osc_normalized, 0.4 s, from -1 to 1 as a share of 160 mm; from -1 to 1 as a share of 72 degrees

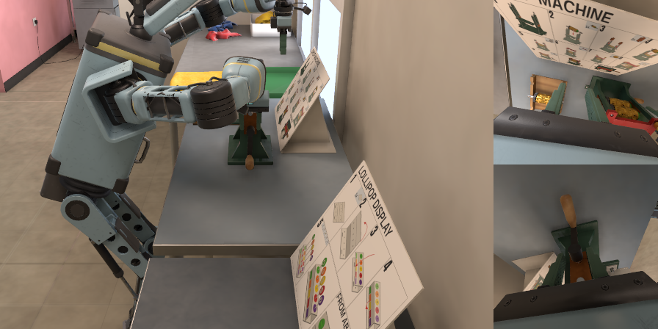R 414 -153 149, 6 33 -94, -99 17 0, 40. L 586 164 300, 1 0 -100, -17 -99 0, 38. Base. Camera 161 -1624 762, 15 88 -45, 99 -16 0

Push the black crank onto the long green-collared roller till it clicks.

[0.013, -0.182, 0.308, -0.121, 0.016, 0.000, 0.27, 0.000, 0.000, 0.000, 0.000, 0.000, 0.000, 0.31, 0.000, 0.000, 0.000]
